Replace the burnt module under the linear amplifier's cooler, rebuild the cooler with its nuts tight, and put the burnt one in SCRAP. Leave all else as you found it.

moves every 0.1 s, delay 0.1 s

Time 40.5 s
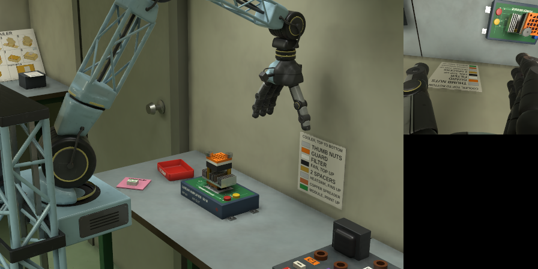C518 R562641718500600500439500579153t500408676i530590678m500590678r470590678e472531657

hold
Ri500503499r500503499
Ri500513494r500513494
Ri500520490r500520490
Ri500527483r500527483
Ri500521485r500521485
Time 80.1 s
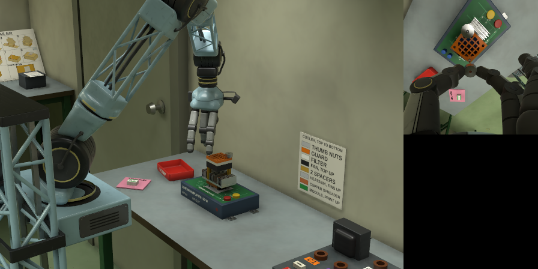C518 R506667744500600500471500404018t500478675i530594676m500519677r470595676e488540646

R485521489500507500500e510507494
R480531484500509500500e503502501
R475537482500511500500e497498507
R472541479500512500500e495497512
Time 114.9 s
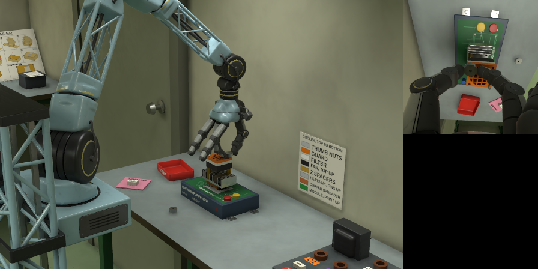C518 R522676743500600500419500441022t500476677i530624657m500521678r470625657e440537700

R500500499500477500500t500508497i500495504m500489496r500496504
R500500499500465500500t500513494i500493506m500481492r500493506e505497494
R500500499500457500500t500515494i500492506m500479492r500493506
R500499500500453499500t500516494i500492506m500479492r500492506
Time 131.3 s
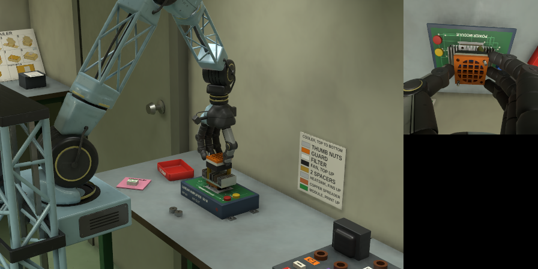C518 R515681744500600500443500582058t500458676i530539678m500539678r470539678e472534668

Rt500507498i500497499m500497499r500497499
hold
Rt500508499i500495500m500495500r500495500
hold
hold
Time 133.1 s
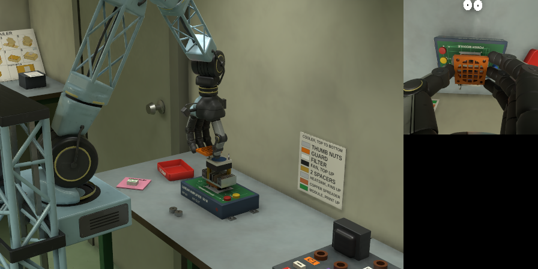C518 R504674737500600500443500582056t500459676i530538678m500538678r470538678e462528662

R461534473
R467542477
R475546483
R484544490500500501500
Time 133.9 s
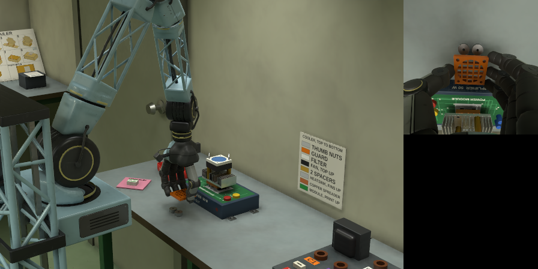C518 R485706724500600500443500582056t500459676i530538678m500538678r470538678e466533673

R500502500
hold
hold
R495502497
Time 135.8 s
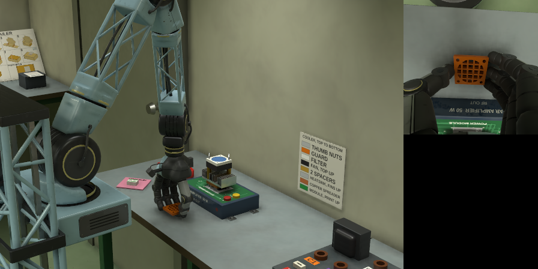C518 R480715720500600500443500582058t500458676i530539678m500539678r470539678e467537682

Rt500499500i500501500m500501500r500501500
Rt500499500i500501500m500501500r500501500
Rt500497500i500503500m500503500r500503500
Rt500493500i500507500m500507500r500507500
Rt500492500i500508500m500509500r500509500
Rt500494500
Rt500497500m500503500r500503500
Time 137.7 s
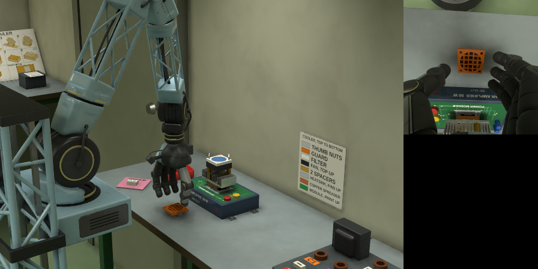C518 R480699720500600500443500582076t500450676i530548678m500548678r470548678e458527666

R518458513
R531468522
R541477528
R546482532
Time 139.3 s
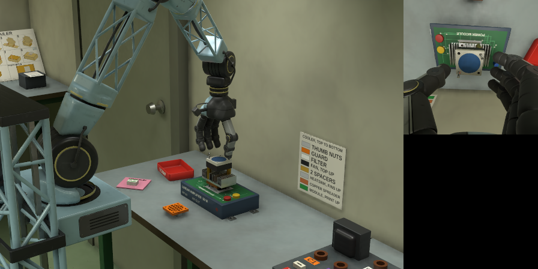C518 R515676744500600500443500582076t500450676i530548678m500548678r470548678e471533667

R500516499t500502500i500498500m500498500r500498500
R500512500t500505500i500495500m500495500r500495500
R500509500t500509500i500491500m500491500r500491500
Rt500511500i500489500m500489500r500489500
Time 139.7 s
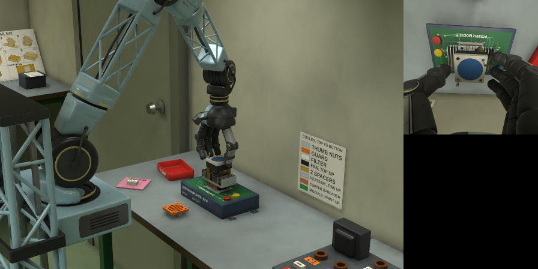C518 R515682744500600500443500582070t500452676i530545678m500545678r470545678e473535669

Rt500503500i500499500m500499500r500499500
Rt500504499i500498499m500498499r500498499
Rt500506499i500497499m500497499r500497499
Rt500508498i500495499m500495499r500495499
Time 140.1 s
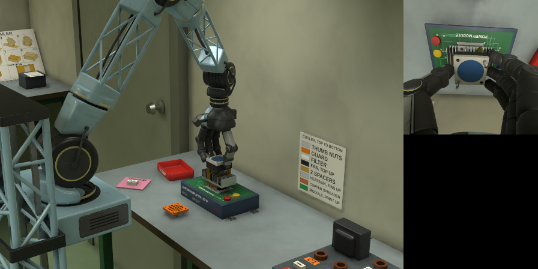C518 R515683744500600500443500582058t500459676i530539678m500539678r470539678e473535669

hold
Rt500508499i500495500m500495500r500496500
Rr500495500
hold
Rm500496499
hold
R500494500
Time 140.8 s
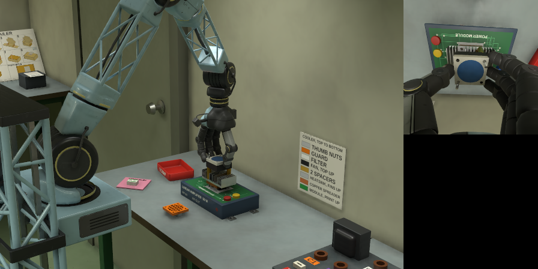C518 R515683744500600500443500582056t500459676i530538678m500538678r470538678e473535669

R500487499
R500479499
R500475499
R499473499
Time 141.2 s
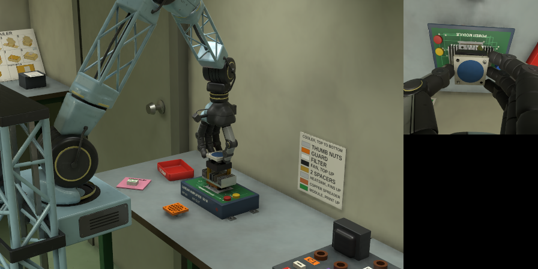C518 R515677744500600500443500582056t500459676i530538678m500538678r470538678e469532666

R496477498
R490489494
R484502488
R475511482
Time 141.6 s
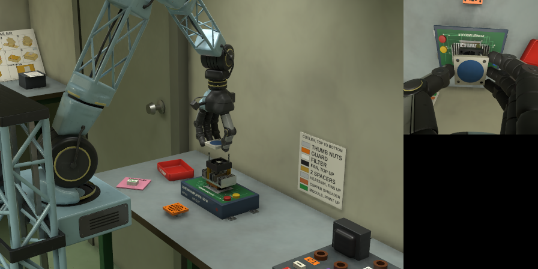C518 R512669742500600500443500582056t500459676i530538678m500538678r470538678e464529662

R467518477
R461525474
R459532472
R464540475
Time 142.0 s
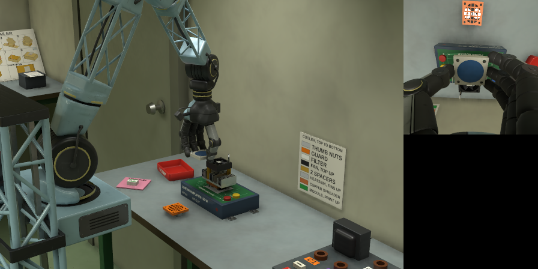C518 R499677733500600500443500582056t500459676i530538678m500538678r470538678e459526661

R472545480
R483545488
R491539494
R496529498
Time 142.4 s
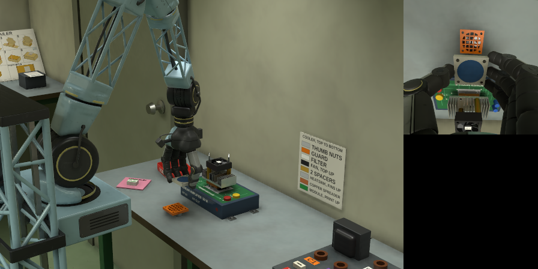C518 R487695725500600500443500583056t500459676i530538678m500538678r470538678e462529666

R498519499
R500508500
R500502500
hold
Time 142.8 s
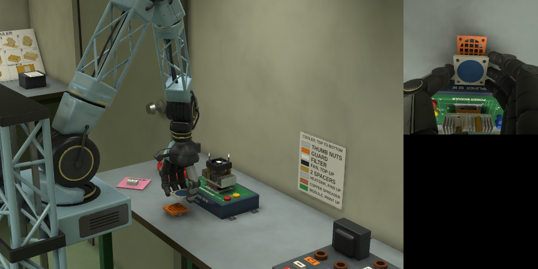C518 R486705724500600500443500582056t500459676i530538678m500538678r470538678e466533673

hold
R495501497
R490504493
R487507491
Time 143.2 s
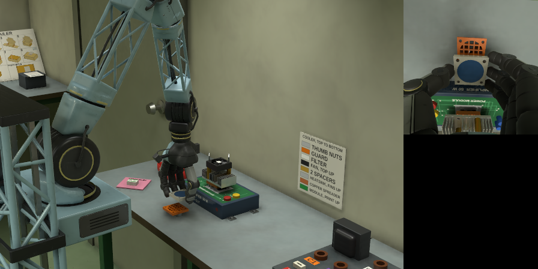C518 R484706723500600500443500582056t500459676i530538678m500538678r470538678e466533673

R487510491
R491513495
R496515497
R499512500
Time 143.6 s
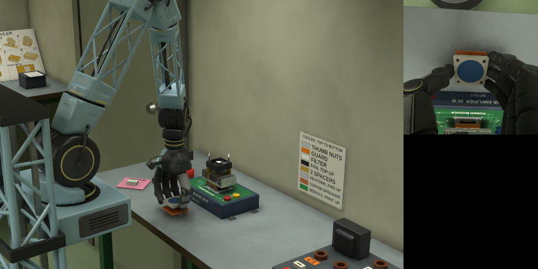C518 R480711720500600500443500582056t500459676i530538678m500538678r470538678e466534678

R500508500
hold
hold
hold
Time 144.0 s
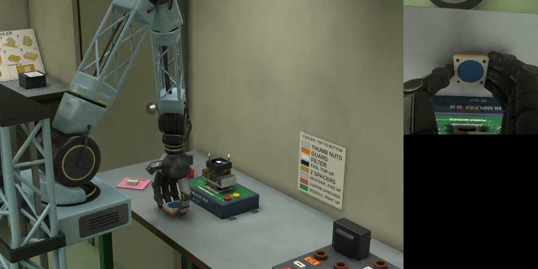C518 R480713720500600500443500582056t500459676i530538678m500538678r470538678e467536680

hold
Rt500504500i500498500m500498500r500498500
Rt500499500i500499500m500499500r500499500
Ri500501500m500501500r500501500
hold
Rt500499500i500502500m500502500r500502500
Ri500502500m500502500
Rt500495500i500505500m500505500r500505500
Rt500492500i500508500m500508500r500508500
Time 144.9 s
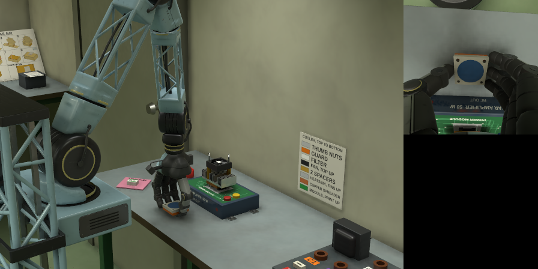C518 R480713720500600500443500582060t500457676i530540678m500540678r470540678e467536680

Ri500507500r500508500
hold
hold
hold
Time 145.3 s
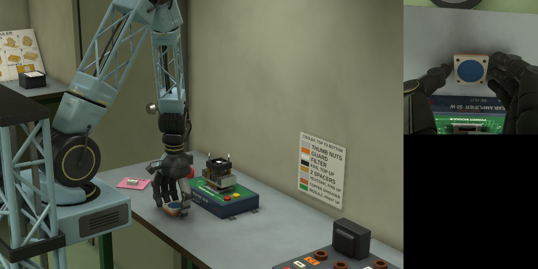C518 R480713720500600500443500582075t500450676i530548678m500548678r470548678e467536680

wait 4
R500494500
R500488500
R500481499
R500475499
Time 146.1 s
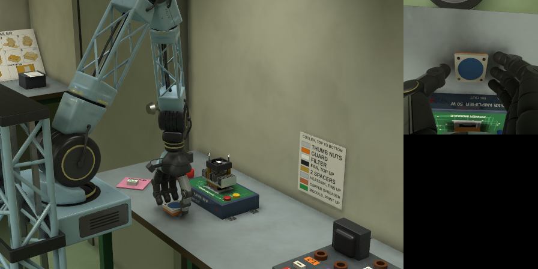C518 R480710720500600500443500582075t500449676i530548678m500548678r470549678e464533675

R501465501
R504459503
R512461508
R521468514
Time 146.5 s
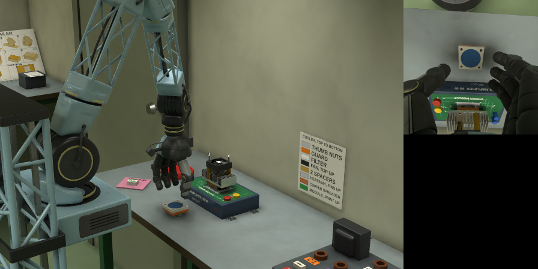C518 R480696721500600500443500582075t500449676i530548678m500548678r470549678e458527665

R533476523
R541481529
R545484532
R545485531
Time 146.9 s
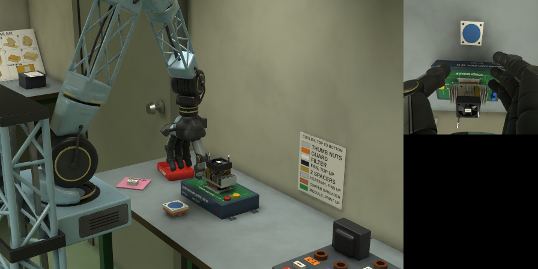C518 R496683731500600500443500582075t500449676i530548678m500548678r470549678e462528663

R539486527
R532488522
R522492516
R514495510
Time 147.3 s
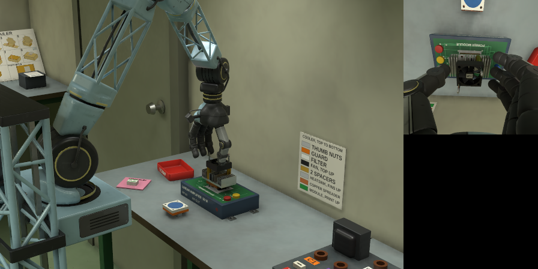C518 R511678741499600500443500582075t500449676i530548678m500548678r470549678e469532666

R507498505
hold
hold
hold
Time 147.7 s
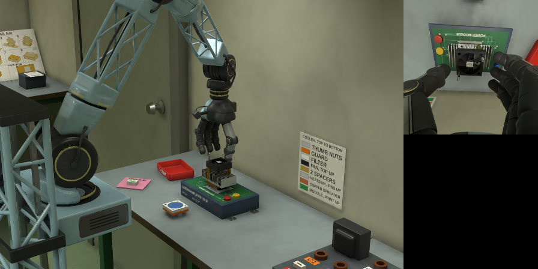C518 R514677744500600500443500582075t500449676i530548678m500548678r470549678e470533667

R501506499
R501513499
R501517500
R501517500t500502500i500498500m500498500r500498500
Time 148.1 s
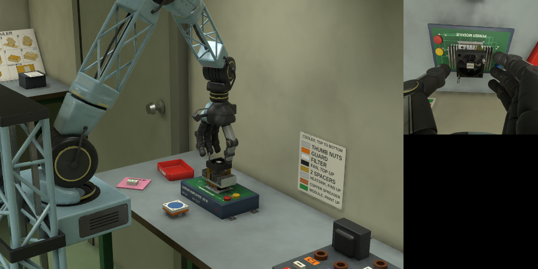C518 R515681744500600500443500582075t500449676i530548678m500548678r470549678e473535669

R500514499t500505500i500495500m500495500r500495500
R500509500t500509500i500491500m500491500r500491500
Rt500511500i500489500m500489500r500490500
R499501500t500507500i500499500m500495500r500494500
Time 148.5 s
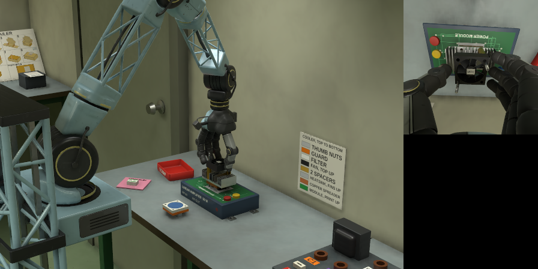C518 R515686744500600500443500582064t500455676i530542678m500542678r470542678e475536670

Rt500504499i500497499m500498499r500497499
Rt500508498i500495499m500496499r500497499
Rt500513497i500492499m500493499r500494499
Rt500513497m500493499
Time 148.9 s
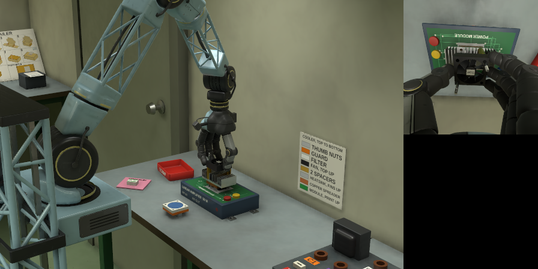C518 R515686744500600500443500582056t500459676i530538678m500539678r470539678e475536670

Rt500514497i500492499m500491499r500492499
hold
hold
R500494499
R500487499
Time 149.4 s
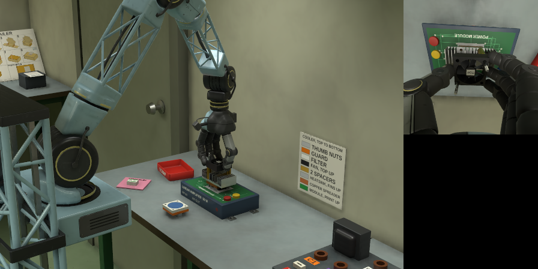C518 R515686744500600500443500582055t500460675i530538678m500538678r470538678e475536670

R500479500
R500473500
R500468499
R499467499
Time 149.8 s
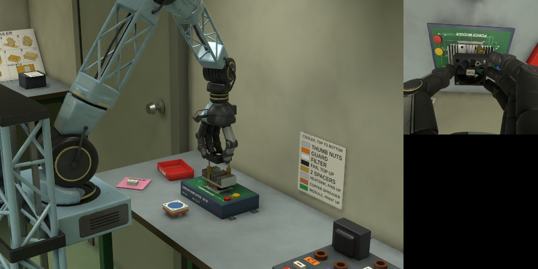C518 R515676744500600500443500582055t500460675i530538678m500538678r470538678e469532666

R495474500500499500500
R491484501
R482497502
R472508502
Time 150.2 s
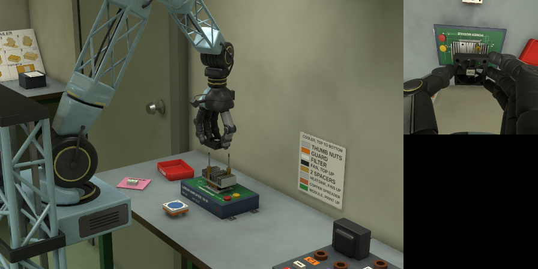C518 R513667744500600500443500582055t500460675i530538678m500538678r470538678e464529663

R460516504
R451519504
R445521504
R443523504
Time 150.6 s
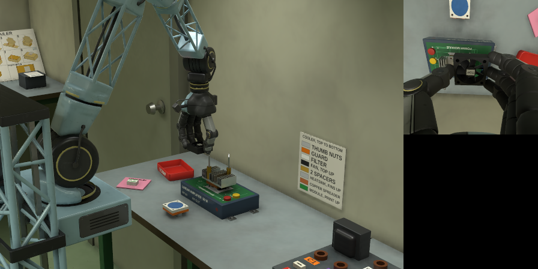C518 R496673746500600500443500582055t500460675i530538678m500538678r470538678e459527665

R445527505
R450532505500501501500
R459541504
R470547503
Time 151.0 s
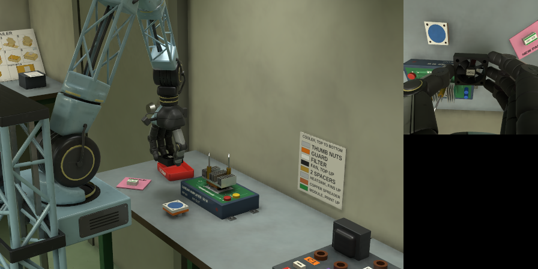C518 R470687748500600500444500583055t500460675i530538678m500538678r470538678e455530677

R482546501
R492540500
R497529499
R499519500
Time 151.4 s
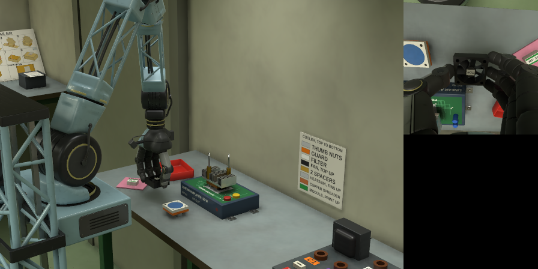C518 R463706748500600499444500583055t500460675i530538678m500538678r470538678e459537690

R500509500
hold
hold
hold
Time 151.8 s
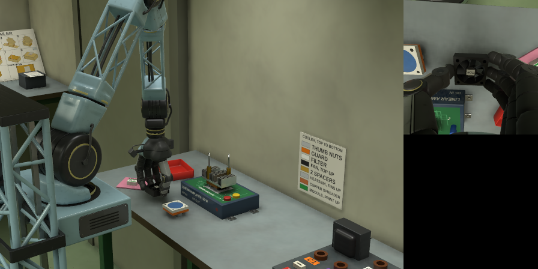C518 R463710748500600500444500583055t500460675i530538678m500538678r470538678e460539692

R500505500
R500510500
R500513500
R500512500
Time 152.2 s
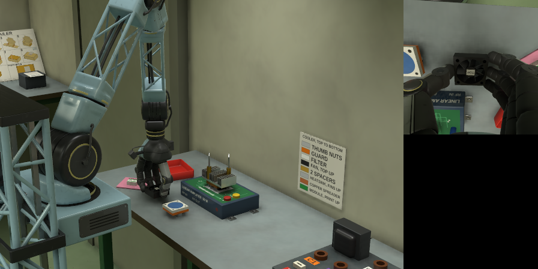C518 R463712748500600500444500583055t500460675i530538678m500538678r470538678e460540694

R500510500
R500507500
R500503500
hold
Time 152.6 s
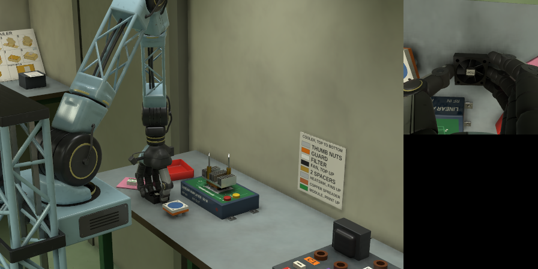C518 R463717748500600500444500583055t500460675i530538678m500538678r470538678e461543698

hold
Rt500510498i500494499m500494499r500495499
Rt500503500i500498500m500498500r500498500
Rt500499500i500501500m500501500r500501500
hold
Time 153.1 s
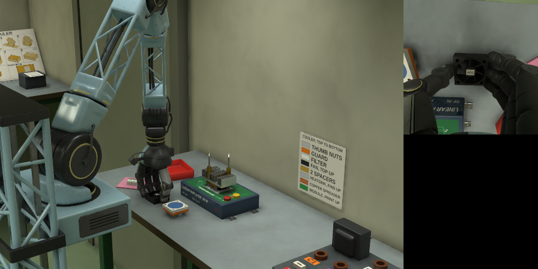C518 R463717748500600500444500583056t500458676i530538678m500538678r470538678e461543698

Ri500501500m500501500r500501500
Rt500500499i500502500m500502500r500501500
Rt500498500i500504500m500504500r500504500
Rt500493500i500509500m500509500r500508500
Rt500491500i500512500m500512500r500510500
Rt500494500i500511500m500511500r500507500
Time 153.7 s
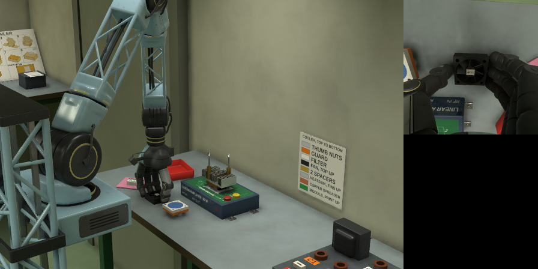C518 R463717748500600500444500583068t500454676i530544678m500544678r470544678e461543698

Ri500508500r500503500
hold
Rm500499500
Ri500500499m500496500
Ri500497500
